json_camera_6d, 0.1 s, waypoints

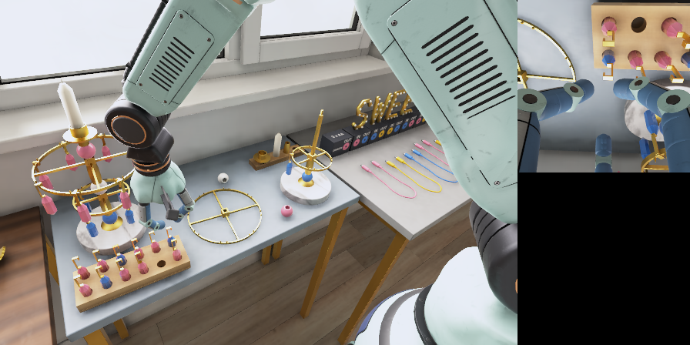R -191 91 610, -6 70 72, -100 -6 -4, 49, tips 0 -19 146, 17 9 147, -52 30 146. Base. Camera 574, 7 -78 -62
{"arm": {"position": [-0.191, 0.091, 0.610], "rotation": [-0.015, 0.716, -0.698, -0.998, -0.056, -0.036], "gripper": 0.049, "thumb": [0.000, -0.019, 0.146], "index": [0.017, 0.009, 0.147], "middle": [-0.052, 0.030, 0.146]}, "base": [0.000, 0.000, 0.000]}

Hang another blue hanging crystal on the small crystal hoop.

{"arm": {"position": [-0.193, 0.100, 0.618], "rotation": [-0.029, 0.721, -0.693, -0.998, -0.065, -0.026], "gripper": 0.049, "thumb": [0.000, -0.019, 0.146], "index": [0.017, 0.009, 0.147], "middle": [-0.052, 0.030, 0.146]}, "base": [0.000, 0.000, 0.000]}
